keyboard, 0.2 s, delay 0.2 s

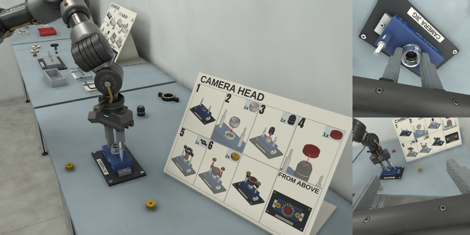R -317 241 428, 70 30 65, 67 6 -74, 110. L -175 528 857, 0 100 0, -81 0 59, 29. Camera 1414, 0 45 89, 100 0 0

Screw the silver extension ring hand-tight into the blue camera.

L> s1 q2 z14
